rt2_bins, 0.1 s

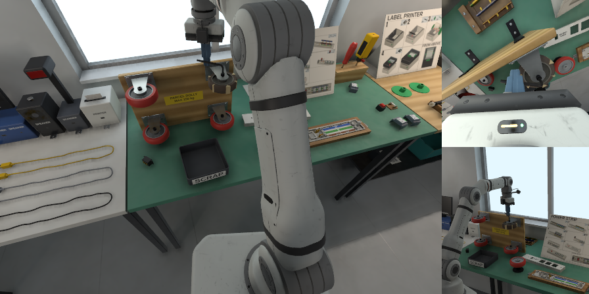R 649 162 284, -1 -1 -100, -20 -98 1, 0. Camera 3 148 633, 62 -3 -78, -5 -100 0

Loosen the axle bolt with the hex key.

0 102 115 128 128 128 122 255
